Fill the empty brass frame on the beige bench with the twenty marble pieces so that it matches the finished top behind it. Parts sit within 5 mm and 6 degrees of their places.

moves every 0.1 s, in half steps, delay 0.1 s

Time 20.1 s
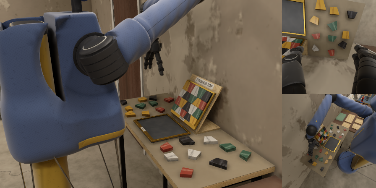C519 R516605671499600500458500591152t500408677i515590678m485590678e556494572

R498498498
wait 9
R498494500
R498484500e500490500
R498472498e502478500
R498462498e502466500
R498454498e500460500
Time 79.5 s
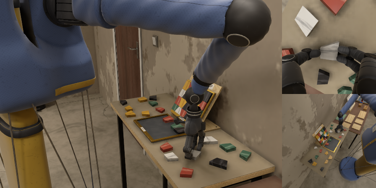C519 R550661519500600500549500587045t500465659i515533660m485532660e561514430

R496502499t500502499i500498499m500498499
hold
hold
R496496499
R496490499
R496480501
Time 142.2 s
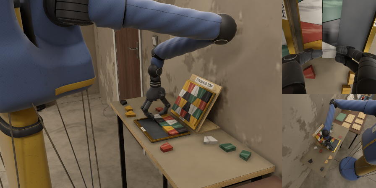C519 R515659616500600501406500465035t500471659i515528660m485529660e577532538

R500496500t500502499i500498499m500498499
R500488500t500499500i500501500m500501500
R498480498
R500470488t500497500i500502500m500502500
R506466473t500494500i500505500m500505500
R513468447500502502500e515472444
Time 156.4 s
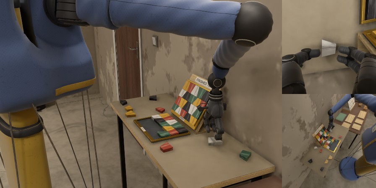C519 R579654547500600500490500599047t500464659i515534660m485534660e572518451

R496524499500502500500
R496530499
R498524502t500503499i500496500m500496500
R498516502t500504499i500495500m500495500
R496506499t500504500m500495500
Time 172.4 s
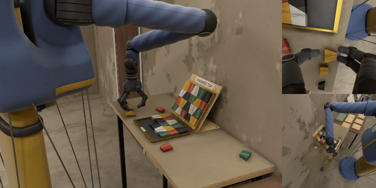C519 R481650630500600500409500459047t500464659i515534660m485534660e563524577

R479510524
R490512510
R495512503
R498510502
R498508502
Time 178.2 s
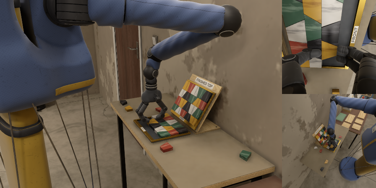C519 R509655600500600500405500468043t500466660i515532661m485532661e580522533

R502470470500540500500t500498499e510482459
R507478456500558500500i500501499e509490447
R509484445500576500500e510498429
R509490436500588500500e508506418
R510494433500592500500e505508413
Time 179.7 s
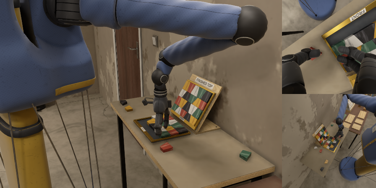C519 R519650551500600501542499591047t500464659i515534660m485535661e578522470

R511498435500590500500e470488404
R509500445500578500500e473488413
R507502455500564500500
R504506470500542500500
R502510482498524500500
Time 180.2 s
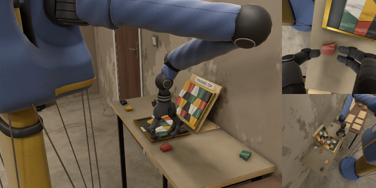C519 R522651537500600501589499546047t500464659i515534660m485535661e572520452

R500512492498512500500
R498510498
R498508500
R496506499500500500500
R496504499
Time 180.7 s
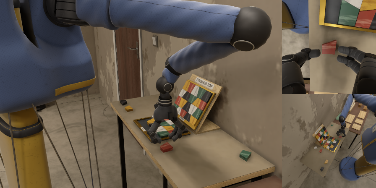C519 R522654536500600500591500541047t500464659i515534660m485535661e571521451

hold
hold
R498496502
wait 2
R498512502
R498526502
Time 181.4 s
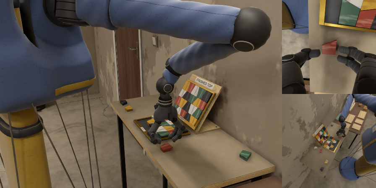C519 R522655536500600500591500541047t500464659i515534660m485535661e571522451

R496530501
R498524500t500503500i500496500m500496499
R496516499t500504500i500495500
R498506502
R498500502t500506500i500500501m500495500
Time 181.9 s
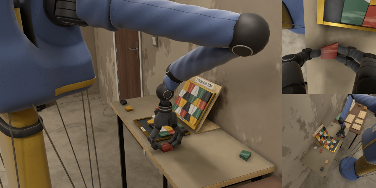C519 R522661536500600500591500541042t500467659i515531660m485532660e571525452

Rt500503499i500498500m500498500
Rt500504498i500497499m500498499
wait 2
Rt500504499
hold
R498496502
R498490502
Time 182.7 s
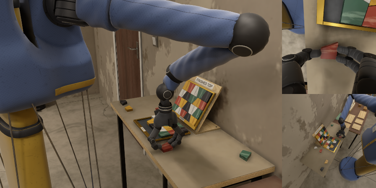C519 R522661536500600500591500541041t500467659i515531660m485531659e571525452

R498480500
R496468501500498500500
R494460509500490500500t500505498i500496499m500497499e503478496
R492458519500480500500e508478510
R489464534500460500500e515484536
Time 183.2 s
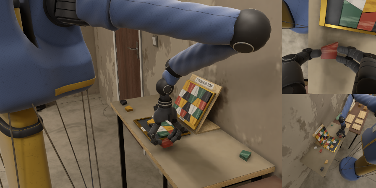C519 R521654538500600501588500548041t500468659i515531660m485531660e572522453

R485472552498442500500t500506498i500495498m500496499
R482482568498424500500
R478490577500412500500t500507497i500494498m500495499
R478494579500408500500e525502599
R478496579500406500500t500509496i500493497m500494498
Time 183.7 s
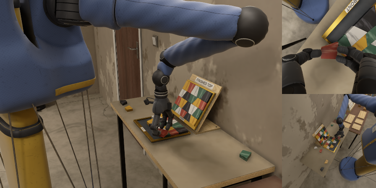C519 R517650555499600501535500594041t500468659i515531660m485531660e579522477

R478496579500406498500
R478496579500408498500e511504598
R478496579500408500500t500510496i500491497m500492498e507498597
R478496581500406500500e503496595
R479498582500406500500e500496592
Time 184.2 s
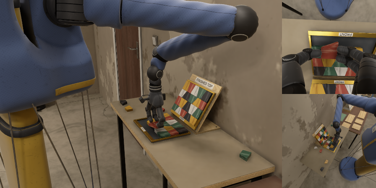C519 R512650577500600500451499587041t500468659i515531660m485531660e582522506

R478496581500406500500t500512495i500490496m500491497e496496591
R480496580500408500500e493496584
R480496580502406500500e490490582
R478498581502406500500t500514494i500489496m500490496
R478498577502410498500
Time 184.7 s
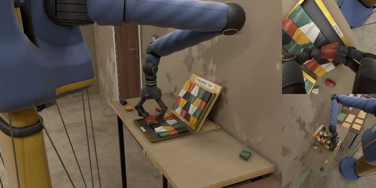C519 R507650598499600500402499518041t500468659i515531660m485531660e580520532

R482498568500422498500
R485500554500436500500e487488556
R489504536500458500500e491496535
R494506521502474500500e496504511
R496508509502488500500
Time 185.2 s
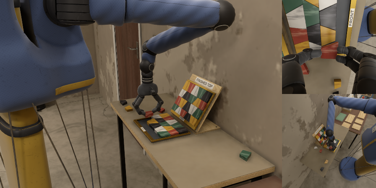C519 R504651611499600500405499467041t500468659i515531660m485531660e577519546

R497508504
R496508499
R496506499500500498500
hold
R498498502500498500500
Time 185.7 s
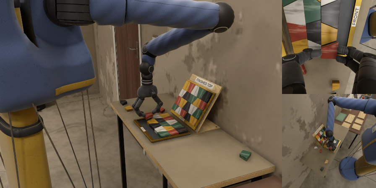C519 R504654611500600501406500466041t500468659i515531660m485531660e577521547

hold
hold
R498506500
R498514502500502500500
R498514500
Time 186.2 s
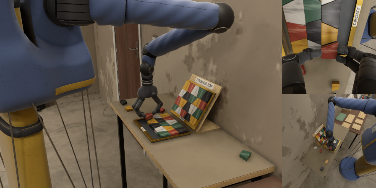C519 R504655612499600501406500465041t500468659i515531660m485531660e577522547

R500510498
R500508498
R500508500t500507498i500493498m500494498
R498506502t500502501i500497500m500497500
R498504502t500491505i500505504m500504504
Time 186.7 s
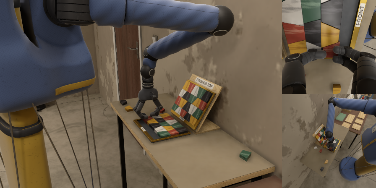C519 R505658611499600500406499466014t500483654i515519656m485520656e576524546

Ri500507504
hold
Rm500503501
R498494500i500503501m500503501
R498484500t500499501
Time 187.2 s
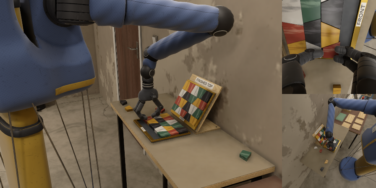C519 R505658611499600501406499466030t500473658i515525660m485525660e576524546

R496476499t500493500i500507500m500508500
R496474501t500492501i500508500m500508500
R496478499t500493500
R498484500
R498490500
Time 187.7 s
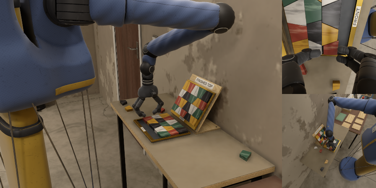C519 R505653611499600501406500466046t500465659i515533660m485533660e577521545

R498494502
hold
hold
hold
R487500493505500485500t500504500i500495500m500495500
R478502485510500469500
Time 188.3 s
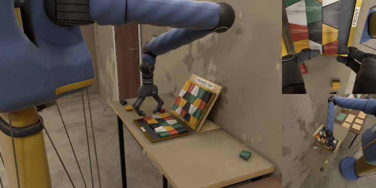C519 R504653611503600502406504466046t500465659i515533660m485533660e576521548

R475502485511498466500i500495500m500495500
R478500489510498469500t500506500i500495500m500495500e467506583
R485500493509500477500t500503499i500498499m500498499e469494573
R493500496505500485500t500503500i500497500m500497500e476484558
R496498499502500492500t500501499i500497499m500497499e487486532
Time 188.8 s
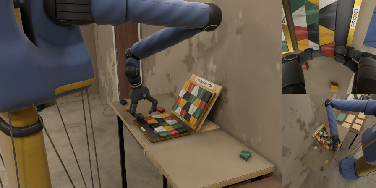C519 R501654609526596511410528467033t500471658i515527660m485527660e569520567

Rt500505498i500494498m500494498
Rt500500499i500499500m500499500
Rt500504499i500497499m500497499
Rt500499501i500502501m500503501
Rt500499501i500502501
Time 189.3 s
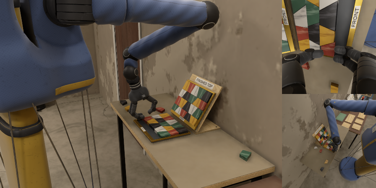C519 R501654609527596510410529467026t500475657i515523659m485523659e568520569

R498500500
R498510500t500499501
R498520500
R498520500
R500514502
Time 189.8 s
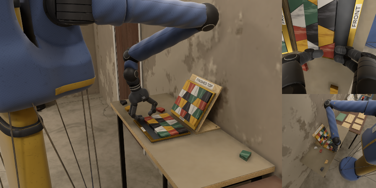C519 R501657608527596510410528467030t500473659i515525660m485526660e568523569

R504504503
R505498503
R507496504
R507498504
R505498503
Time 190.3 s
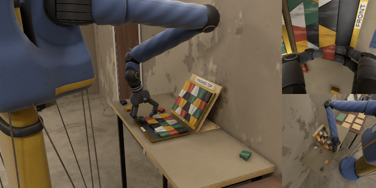C519 R503658609527596510410529467030t500473659i515526660m485526660e568523567

R500496502
R494492499
R490486498
R488476498
R488468498
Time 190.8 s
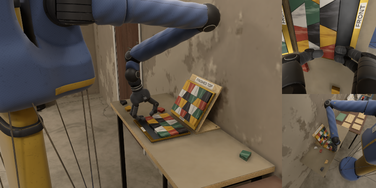C519 R502656609527596511410529467031t500473659i515526660m485526660e568521568

R490470498e500470508
R493478496e495464515
R496488499e498476508
Re502490498
hold
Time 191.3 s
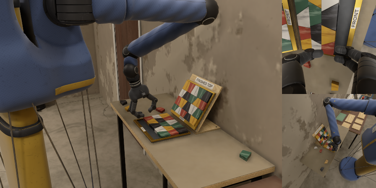C519 R501651609527596510410529467031t500473659i515526660m485526660e567515571

hold
hold
hold
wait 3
R492496511495498513500t500497500i500503500m500503500
R484492527489496526500t500496500i500504500m500504500
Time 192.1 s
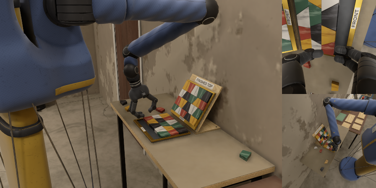C519 R501651609523597509409525466031t500472659i515526660m485526660e569515569

R475490554487494532500t500496500i500504500
R459492580488490530500
R443494603491486523500e479506543
R432496617495484515500e460508576
R429498620498484508500e447508591
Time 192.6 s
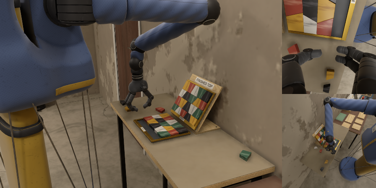C519 R489650631501600501410501456039t500469659i515530660m485530660e566515575

R432498617499484504500
R441498598500486500500
R452502578502488500500
R467506553502492500500
R482510531502496500500
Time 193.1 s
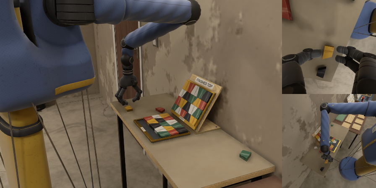C519 R475651655499600499416499445039t500469659i515530660m485530660e552518595

R491512514
R494512507
R496510501
R496508499
hold
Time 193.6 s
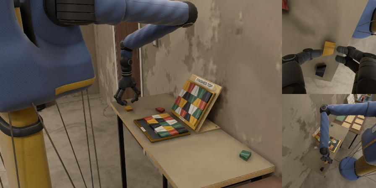C519 R474654657499600500417499445039t500469659i515530660m485530660e550520596

hold
hold
R498512500
R498526500e495514503
R498530500
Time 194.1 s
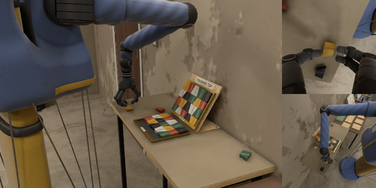C519 R474658657499600500417499445039t500469659i515530660m485530660e550522596

R498524500t500507500i500496500m500496500
R498518500i500495500m500495500
R498510500i500495500
Rt500498500i500500499m500495500
Rm500495500
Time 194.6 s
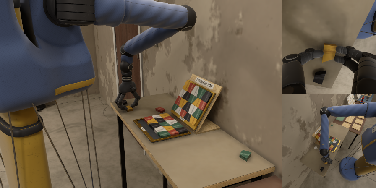C519 R474661657499600500417500445031t500473659i515527660m485525660e549525597

Rt500500499i500498500m500499500
Rt500503499i500497500
hold
Rm500499500
Ri500497499
R498496500
R498490500
R498480500
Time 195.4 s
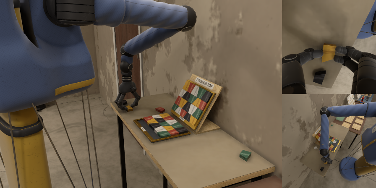C519 R474661657499600500417500445030t500473659i515526660m485525660e549524596

R498470498t500504499i500497500m500497499
R500462488t500504498i500497499m500496498
R505458475t500505498
R516462452500504500500t500506497i500496498m500495498
R527472428500506500500m500494498e544480446
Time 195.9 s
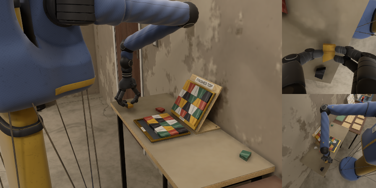C519 R476653653499600501416500445030t500473659i515525660m485525660e554518592

R535484405500506500500i500495498e551482431
R540490392498506500500
R541494386498508500500
R541498386498508500500
R542498384498508500500e551496398
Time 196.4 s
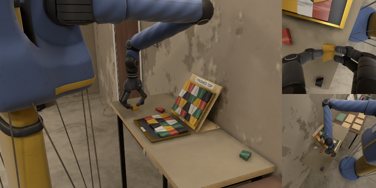C519 R486650626500600501413500451030t500473659i515525660m485525660e568516569

R542498384498508500500e548496391
R541498386500508500500e544498382
R541498386500508500500e542498374
R542498384498508502500e534494370
R542498384498508502500e530492361
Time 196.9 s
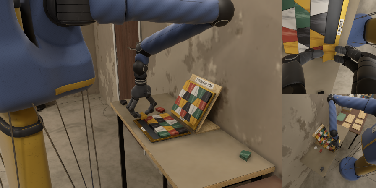C519 R498650595500600502410500457029t500473659i515525660m485525660e580514538

R541498386498508500500e527492355
R541498388498508500500e517498346
R534498403498506500500e507520342
R526500422498504500500e500526359
R517506448498504498500
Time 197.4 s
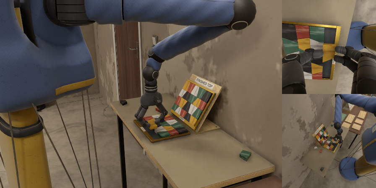C519 R509650566499600501407499463029t500473659i515525660m485525660e583517500

R510508471
R502510488
R501508496
R498506500
R498506500
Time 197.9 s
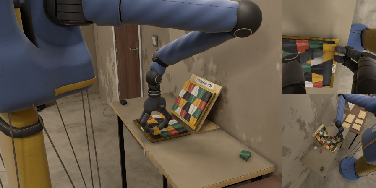C519 R511653560500600500406500465030t500473659i515525660m485525660e582519494

hold
hold
hold
R496506499
R496514499500498500500
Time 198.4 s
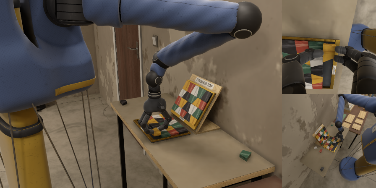C519 R511654560500600500406500465030t500473659i515525660m485525660e582520494

R496514499
R498508502
R498506502
R498506500
R498504498
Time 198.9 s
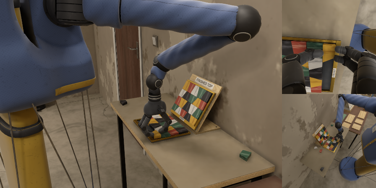C519 R511658560500600500407500464030t500473659i515525660m485525660e582522494

R498502498502500500500
hold
R498500500
hold
hold
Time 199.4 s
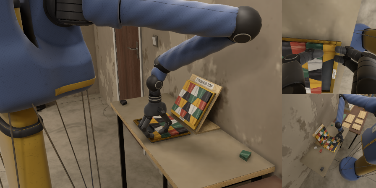C519 R512658560500600501407500464030t500473659i515525660m485525660e582523492

R498498500t500505499i500496499m500495498
R498494500t500502499i500499499m500498499
R498488500t500499500i500501500m500501500
R495480503
R491470513t500498500i500502500m500502500e501480515
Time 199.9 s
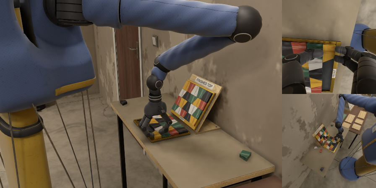C519 R512657560500600501407500464030t500473659i515525660m485525660e582522492

R486466528t500498500i500502500m500503500e505476536
R479470553i500502500
R470476578
R462484598
R455492613e488504642
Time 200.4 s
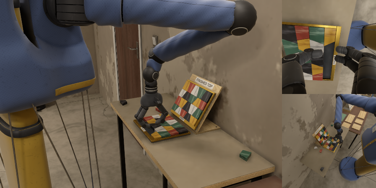C519 R506650576500600501407500464035t500471659i515528660m485528661e583519514

R452496619e479504645
R453496621e473504635
R452498619e469508622
R451496621e464506617
R454498619
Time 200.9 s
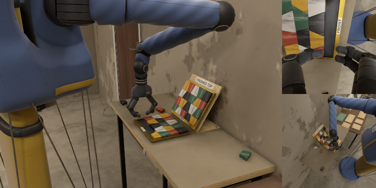C519 R494650608499600500407499464035t500471659i515528660m485528661e575520552

R455498620
R454498619
R453496621e448504598
R454498619e444502595
R454496619e441504590
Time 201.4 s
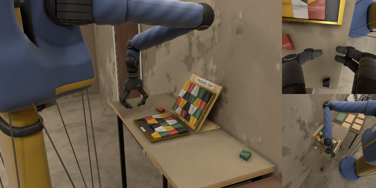C519 R482650640499600500407499464035t500471659i515528660m485528661e561521581

R454498617e440506584
R454496619
R454498619
R454498615
R460500598
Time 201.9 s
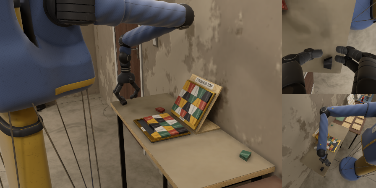C519 R471650672499600500407499464035t500471659i515528660m485528661e543523603

R466502579
R479508553
R488510530
R493512513
R495512503e490504508
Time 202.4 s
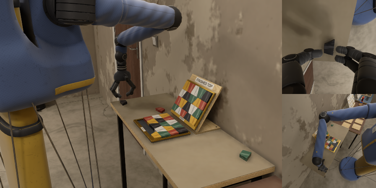C519 R465652685499600500407499464035t500471659i515528660m485528661e534526612

R498510500e498502502
R500506500
R500502498500502500500
R498500500
hold
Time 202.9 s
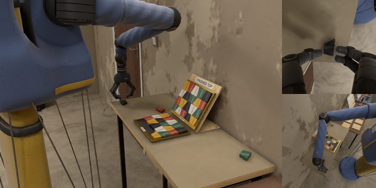C519 R465654686499600501406500465035t500471659i515528660m485528661e533526612

R498498500
hold
hold
hold
R498498498
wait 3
R498512500
